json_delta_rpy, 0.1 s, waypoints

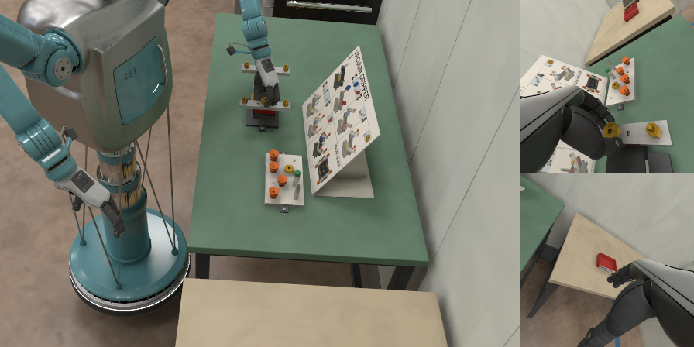R 339 -455 1153, 0 0 -100, 100 0 0, 96, tips 15 -12 123, 21 106 124, 4 106 125. L 373 303 981, 0 0 -100, -88 47 0, 24, tips 15 -27 124, 21 -67 125, 4 -66 125. Base. Camera 973 -1061 2198, -27 63 -72, 88 47 8

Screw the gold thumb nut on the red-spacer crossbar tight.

{"right": {"position": {"x": -0.3, "y": -0.2, "z": 0.0}}, "left": {"position": {"x": -1.1, "y": 0.2, "z": -0.8}, "rotation": {"roll": -0.2, "pitch": 0.1, "yaw": 0.3}, "grip": 0.08, "thumb": {"thumb_x": 0.0, "thumb_y": -2.3, "thumb_z": 0.2}, "index": {"index_x": 0.0, "index_y": 2.1, "index_z": 0.2}, "middle": {"middle_x": 0.3, "middle_y": 2.7, "middle_z": -0.9}}, "base": {"forward": 0.3, "left": -0.2, "turn_left": 0.0}}
